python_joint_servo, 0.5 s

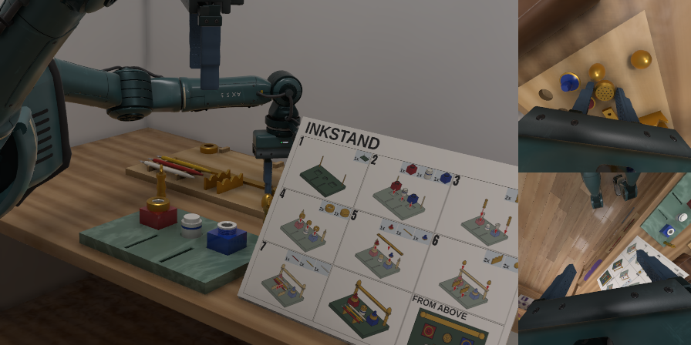R joints 147 33 -106 104 -41 97 -113, 332 -117 401, 0 0 -100, 0 100 0, 110. L joints 61 45 -48 49 -119 91 -94, 559 472 30, 1 0 -100, -100 0 -1, 39. Torso joints 381. Base. Camera 213 -1132 613, 17 93 -32, 98 -17 3
right.servo_j([2.559, 0.584, -1.844, 1.810, -0.719, 1.692, -1.979])
right.gripper.move(0.110)
left.servo_j([1.071, 0.780, -0.837, 0.859, -2.071, 1.597, -1.635])
left.gripper.move(0.039)
torso.move(0.381)
base.move(0.000, 0.000, 0.000)

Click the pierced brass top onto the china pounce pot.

left.servo_j([1.086, 0.785, -0.836, 0.868, -2.064, 1.624, -1.633])
left.gripper.move(0.000)
